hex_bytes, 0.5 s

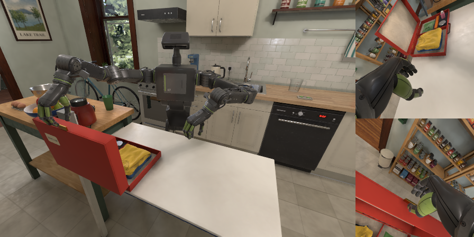R -452 290 549, 1 100 0, -42 1 -91, 28, tips 15 25 124, 21 68 125, 4 68 125, -12 69 121, -28 71 109. L 84 429 680, -1 100 0, 97 1 23, 46, tips 15 -16 125, 21 -77 125, 4 -78 125, -12 -78 122, -27 -79 110. Base. Camera 1469, 0 45 89, 100 -1 0

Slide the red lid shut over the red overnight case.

7F67C9927800800800B498008008008008008008008008008008008008008008008017FB800800800800840800800800800800800800800800800800800800800800800800800
